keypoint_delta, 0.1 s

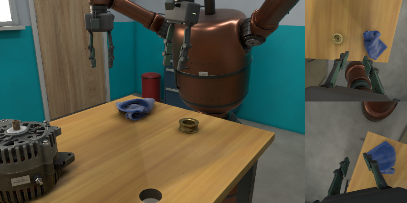R -199 186 1024, 0 100 0, 99 1 -12, 54. L 70 152 847, -14 99 -1, -65 -8 75, 55. Camera 1103, 0 32 95, 100 0 0

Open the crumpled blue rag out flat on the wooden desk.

R528545471515502484488500515 L456549475493496489465498505
